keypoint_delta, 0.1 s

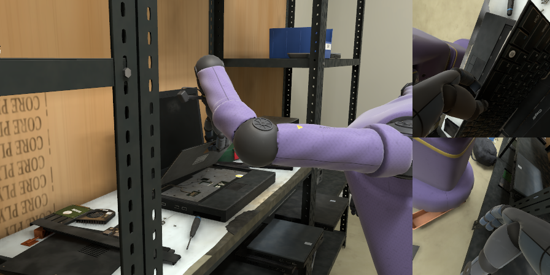R 603 551 1419, 27 93 26, -68 38 -63, 83, tips 17 -11 104, 26 92 107, 7 92 107. L 10 220 1024, -29 72 63, -65 -63 42, 0, tips 18 -42 103, 26 -56 106, 7 -56 106. Camera 1100, 0 20 98, 100 0 0

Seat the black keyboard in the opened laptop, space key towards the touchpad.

R500500500500500500501500499t500500500 L503504497496495502496495503t501482490i500518492m500509497
